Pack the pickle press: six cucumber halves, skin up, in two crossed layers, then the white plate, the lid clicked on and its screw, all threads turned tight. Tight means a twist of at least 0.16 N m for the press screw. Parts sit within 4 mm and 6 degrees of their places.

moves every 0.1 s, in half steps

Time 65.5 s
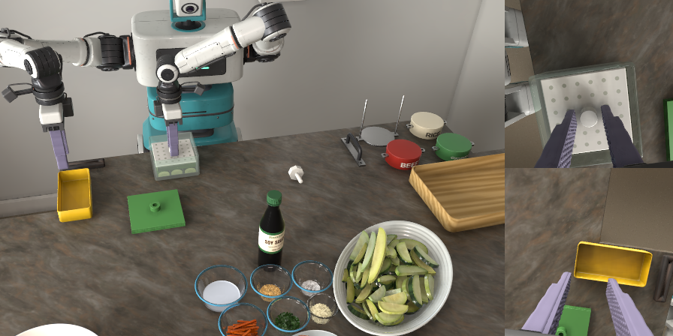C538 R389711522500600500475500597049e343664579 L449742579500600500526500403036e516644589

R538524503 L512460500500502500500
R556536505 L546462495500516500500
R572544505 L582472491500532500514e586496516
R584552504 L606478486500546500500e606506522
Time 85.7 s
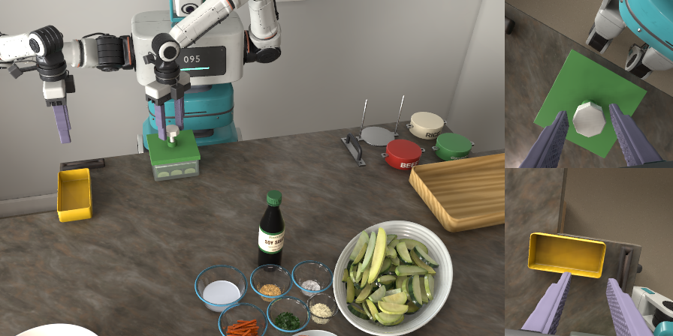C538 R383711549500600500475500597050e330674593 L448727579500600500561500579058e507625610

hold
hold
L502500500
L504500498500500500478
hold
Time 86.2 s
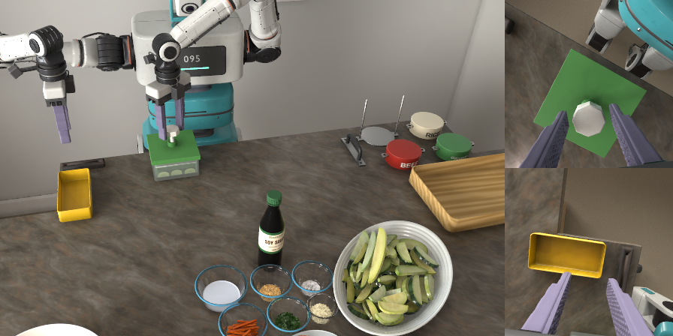C538 R383711549500600500475500597050e329674593 L448727578500600500561500579058e507625610

hold
hold
hold
hold
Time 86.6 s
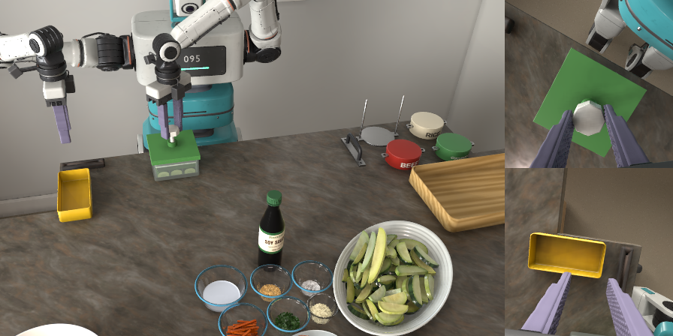C538 R383711549500600500475500597050e329674593 L448727578500600500561500579043e507625610

L500500500500504500500
L500500500500540500492
L500500500500584500500
L500500500500608500500
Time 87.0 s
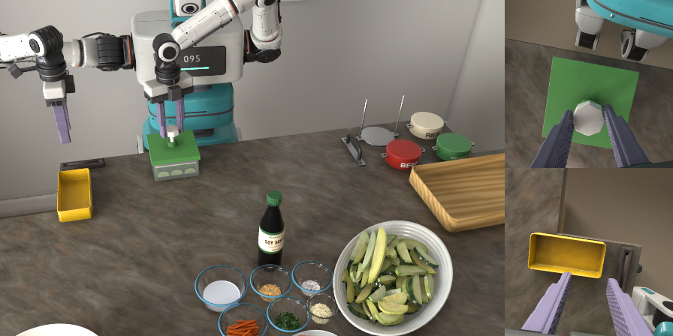C538 R383711549500600500475500597050e329674593 L448727578500600499589500546042e510627606

L500502500500612500500
L500502500502612500500
L500502500502614500500e525536464
L500502500500614500500
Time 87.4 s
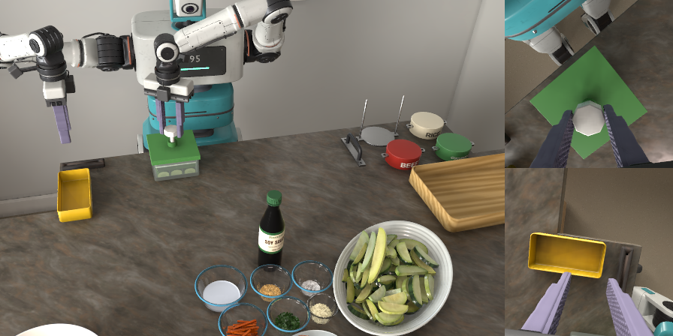C538 R383711549500600500475500597050e329674593 L448727578500600500596500472042e517635597

L502502500500612500500
L502502500500612500500
L502502500500612500500
L502502500500612500500e512536474
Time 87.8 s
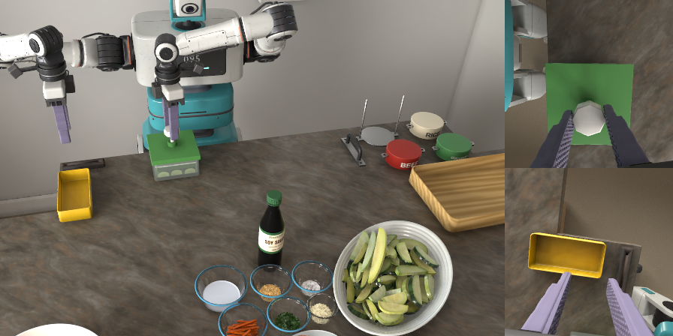C538 R383711549500600500475500597050e330674593 L448727578500600500540500409042e521644589

L502502500500614500500
L502502500500614500500
L502502500500612500500
L502502500500612500500e504530484
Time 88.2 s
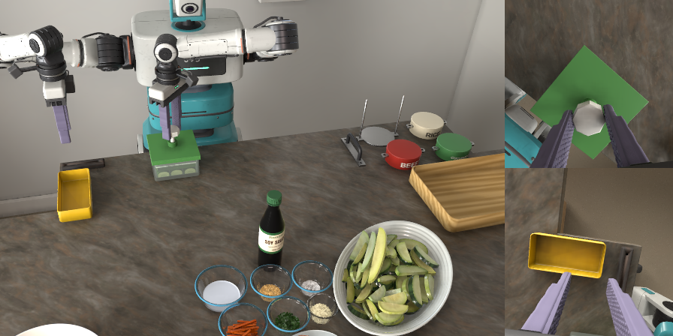C538 R383711549500600500475500597050e329674593 L448727578500600500447500415042e523652584

L500502498498614500500
L500502498498614500500
L500502498498614500500
L500502498500614500500
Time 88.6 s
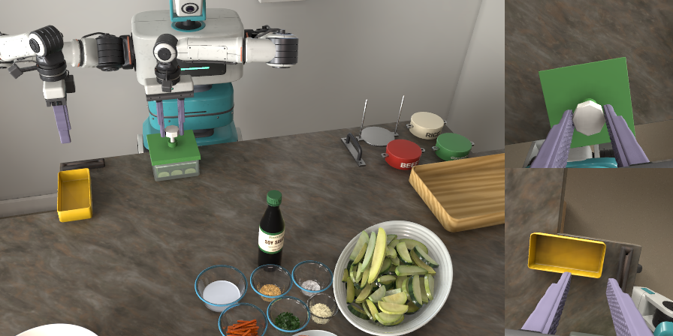C538 R383711549500600500475500597050e330674593 L448727578500600500401500487042e524659580

L500502498500614500500e502526490
L500502498500612502500
L500502498500612502500
L500502500500614502500
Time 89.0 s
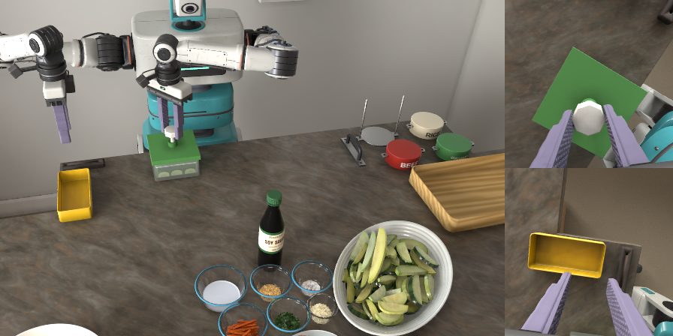C538 R383711549500600500475500597050e330674593 L449727578500600500419500559042e523666578

L498504500500610502512
L498502500500574500500
L498502500500530500500
hold
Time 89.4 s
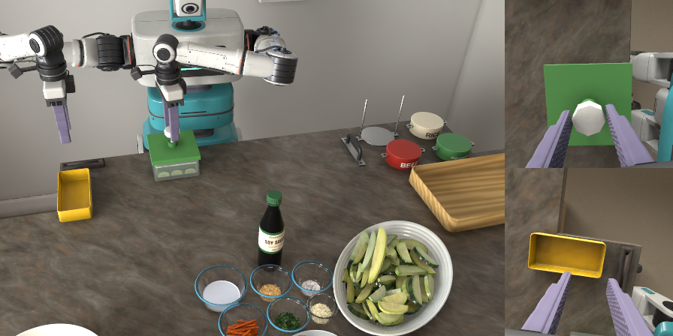C538 R383711549500600500475500597050e330674593 L448728578500600500463500593054e523670577

L500502500
hold
L500500500500496500500
L498500500500460500500e502484504
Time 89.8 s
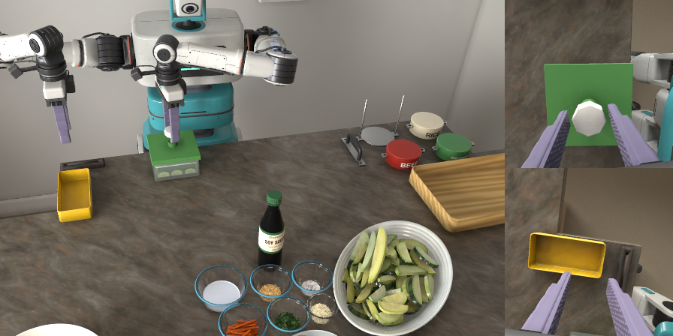C538 R383711549500600500475500597050e330674593 L448728578500600500458500591054e523670577

L498500500500414500500
L500500502500392500500
L500500500500388502500
L500498500500386502500e504470512
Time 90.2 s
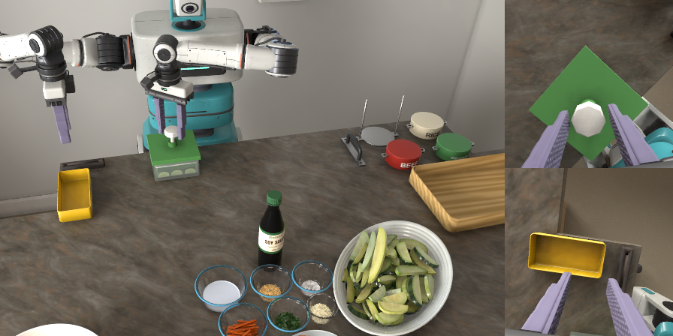C538 R383711549500600500475500597050e329673593 L448728578500600500405500531054e523665578

L500498500502386500500
L500500500502386500500
L500500500500388500500
L500500500500388500500e498464516
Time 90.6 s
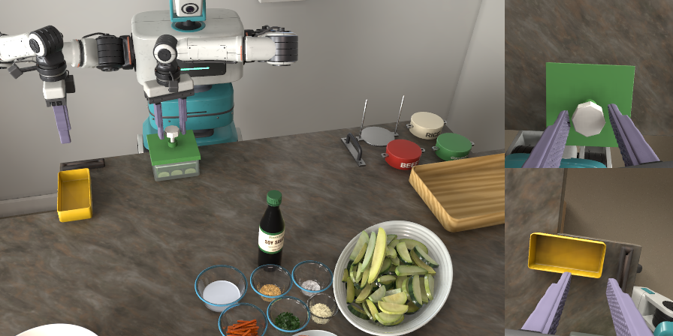C538 R383711549500600500475500597050e330674593 L448728578500600500415500448054e523658581

L500500500500386500500
L500498500500386500500
L500498500500388502500
L500500500500388500500e494462522
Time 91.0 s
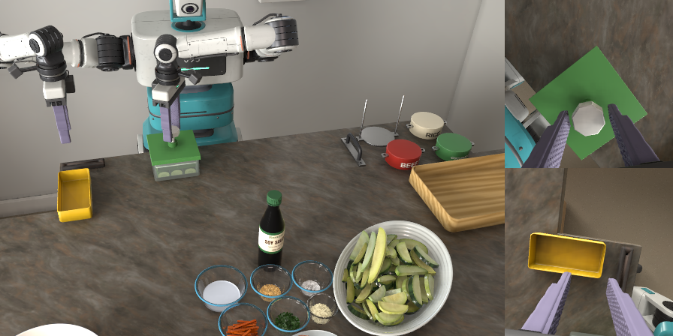C538 R383711549500600500475500597050e330674593 L449728578500600500486500401054e523651585

L500500500500386500500
L498500500500386500500
L500500502500388500500
L500498500500388500500e485460530
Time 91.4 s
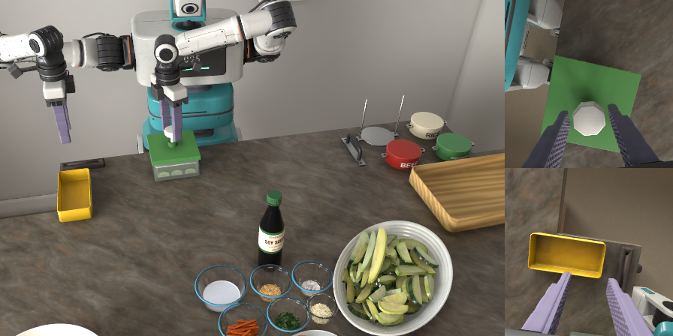C538 R383711549500600500475500597050e330674593 L448728578500600500558500419054e520642590

L500500500500388500500
L500500500500386500500
L500500500500386500500
L500498500500388500500e473460540
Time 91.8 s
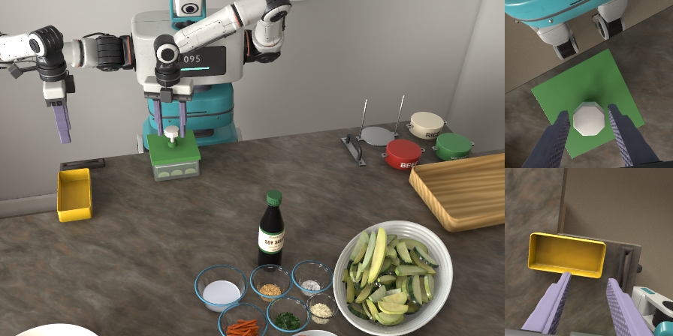C538 R383711549500600500475500597050e330674593 L448728578500600500600500503054e516634598

L500498500500388500500
L500500500500388500500
L500500500500390500500
L500500500500426500500
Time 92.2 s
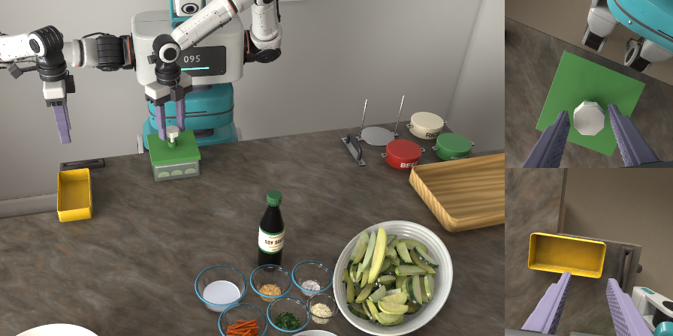C538 R383711549500600500475500597050e330674593 L448727578500600500565500576054e509626607

L500500500500472500500
hold
hold
L500500500500502500482
hold
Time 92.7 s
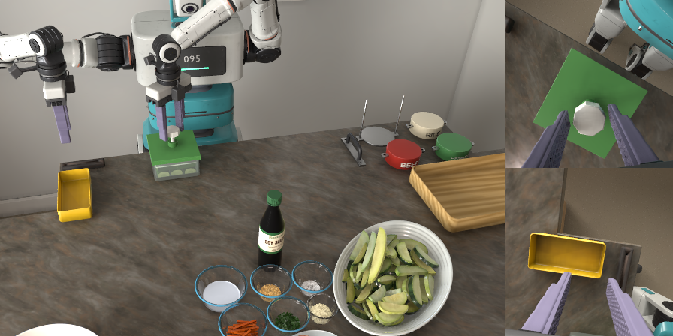C538 R383711549500600500475500597050e330674593 L448727578500600500561500579054e508625608

hold
hold
hold
hold
L500500500500504500500
